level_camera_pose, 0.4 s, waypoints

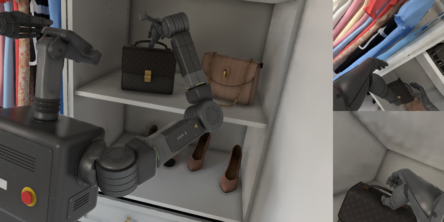R -46 135 1121, -33 75 57, -3 -61 79, 35, tips 15 22 124, 21 73 125, 4 72 125, -13 72 122, -27 72 109. L -364 88 911, 87 3 50, 50 -9 -86, 96, tips 15 12 123, 21 -106 124, 4 -106 125, -13 -107 122, -28 -104 102. Camera 754, 4 35 94, 99 -10 0
R488534530467575557497439579035t500500500i500500500m500500500r500500500l500500500 L409522478587503550550491414096t500500500i500500500m500500500r500500500l500500500

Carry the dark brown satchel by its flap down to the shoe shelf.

R488534531467575558496438578024t500505501i500493500m500492500r500490500l500492500 L409522478586504550551491414096
